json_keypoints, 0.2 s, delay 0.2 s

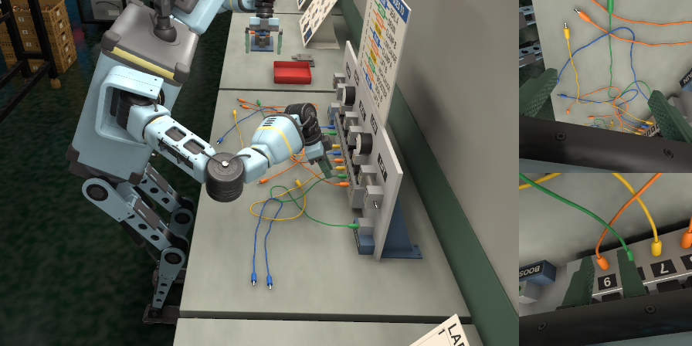R 614 -241 93, 47 -6 -88, 13 99 0, 28. L 414 328 240, -1 -35 -94, 100 -2 -1, 110. Base. Camera 387 -1339 912, 1 80 -60, 100 0 2
{"right": {"points": [557.2, -233.4, 198.8, 611.0, -264.7, 93.4, 617.5, -216.7, 93.5]}, "left": {"points": [415.7, 370.5, 352.2, 478.9, 327.1, 239.3, 348.9, 329.8, 240.3]}, "base": [0.0, 0.0, 0.000]}

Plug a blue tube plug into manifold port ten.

{"right": {"points": [487.7, -284.8, 212.4, 524.6, -335.2, 107.1, 550.1, -294.0, 107.5]}, "left": {"points": [415.6, 370.3, 352.2, 478.9, 327.0, 239.3, 348.9, 329.6, 240.3]}}
